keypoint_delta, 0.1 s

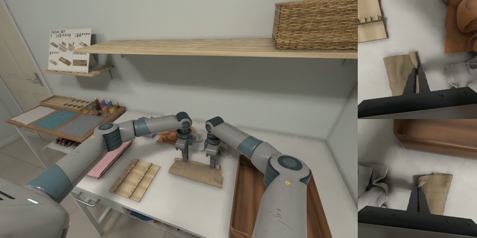R 134 707 619, 0 100 0, -37 0 -93, 2. L -9 707 672, 0 100 0, 37 0 93, 8. Base. Camera 1533, -4 54 84, 100 7 0

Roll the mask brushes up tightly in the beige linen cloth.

R500502499498500497502500506 L500502500499500496502500504
